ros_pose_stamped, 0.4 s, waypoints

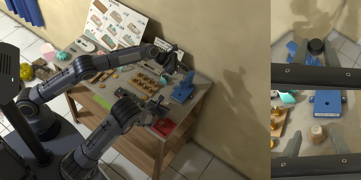R 611 -162 71, 78 25 -57, 31 -95 0, 54. L 744 -158 241, 58 -58 -57, -71 -71 0, 29. Base. Camera -33 -665 1354, 38 43 -82, 76 -65 0
right_pose: {position: {x: 0.6107, y: -0.1618, z: 0.0705}, orientation: {x: -0.875, y: -0.137, z: -0.458, w: 0.071}}
right_gripper: {position: 0.0538}
left_pose: {position: {x: 0.7442, y: -0.1579, z: 0.2413}, orientation: {x: 0.817, y: -0.338, z: 0.430, w: 0.179}}
left_gripper: {position: 0.0288}
base: {forward: 0.0000, left: 0.0000, turn_left: 0.000}

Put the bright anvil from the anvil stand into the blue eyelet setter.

right_pose: {position: {x: 0.6399, y: -0.1527, z: 0.0358}, orientation: {x: -0.875, y: -0.140, z: -0.457, w: 0.074}}
left_pose: {position: {x: 0.7445, y: -0.1580, z: 0.2414}, orientation: {x: 0.817, y: -0.338, z: 0.431, w: 0.179}}
left_gripper: {position: 0.0000}
